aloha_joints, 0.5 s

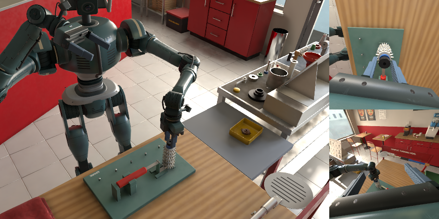R joints 90 40 -35 120 -103 82 26, 438 -87 587, 69 62 -37, 70 -70 14, 110. L joints 79 29 -81 79 -100 91 137, 539 148 176, 1 -2 -100, 100 -3 1, 38. Torso joints 452. Base. Camera 1228 -327 977, -67 43 -61, 50 86 5
[1.380, 0.513, -1.406, 1.382, -1.741, 1.592, 2.390, 0.35, 1.570, 0.698, -0.613, 2.092, -1.806, 1.439, 0.451, 1.00, 0.452, 0.000, 0.000, 0.000]

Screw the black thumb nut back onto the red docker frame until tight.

[1.390, 0.518, -1.425, 1.384, -1.728, 1.578, 1.856, 0.22, 1.570, 0.698, -0.614, 2.092, -1.807, 1.439, 0.452, 1.00, 0.452, 0.000, 0.000, 0.000]
